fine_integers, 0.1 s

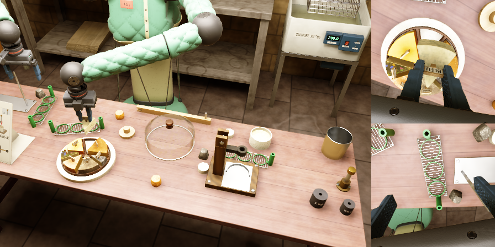R 608 -415 224, 0 0 -100, 0 -100 0, 110. L 795 -114 177, 0 0 -100, -4 100 1, 26. Base. Camera 1754 325 1093, -72 -4 -69, -6 100 1
60767,-41477,22416,-31394,-8,34,11000,79506,-11449,17699,594,-31365,-79,2582,0,0,0

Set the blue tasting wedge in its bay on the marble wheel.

60767,-41445,22415,-31404,-20,16,11000,79627,-12441,14014,-223,-31447,65,2472,-1,1,-3
